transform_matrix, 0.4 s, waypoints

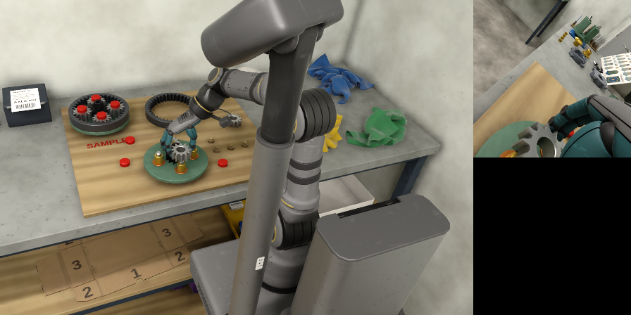R 385 151 99, 0 0 -100, 12 99 0, 35, tips 12 13 104, 20 61 105, 6 61 105. Base. Camera -464 419 814, 69 -35 -63, -38 -92 10
matrix: -0.992 0.124 -0.004 0.385 0.124 0.992 -0.001 0.151 0.004 -0.002 -1.000 0.099; gripper: 0.035; thumb: 0.012 0.013 0.104; index: 0.020 0.061 0.105; middle: 0.006 0.061 0.105
base: 0.000 0.000 0.000

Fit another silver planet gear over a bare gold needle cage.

matrix: -0.991 0.133 -0.004 0.382 0.133 0.991 -0.002 0.149 0.003 -0.002 -1.000 0.078; gripper: 0.021; thumb: 0.014 0.036 0.099; index: 0.019 0.050 0.103; middle: 0.005 0.051 0.102
